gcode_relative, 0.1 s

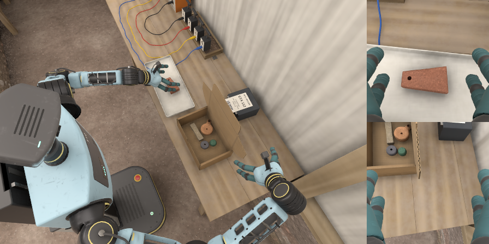R 599 -218 249, 17 64 -75, 99 -12 12, 112, tips 19 -66 131, 19 66 131, -19 66 131, -19 -66 131. L 503 325 94, 80 5 -60, 6 -100 0, 101, tips 19 59 131, 19 -59 131, -19 -59 131, -19 59 131. Base. Camera 283 -329 1101, 16 38 -91, 90 -43 -1

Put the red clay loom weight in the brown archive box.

T2 G91 G1 X2.0 Y0.4 Z-4.2 A0.0 B0.0 C0.0 S101.9
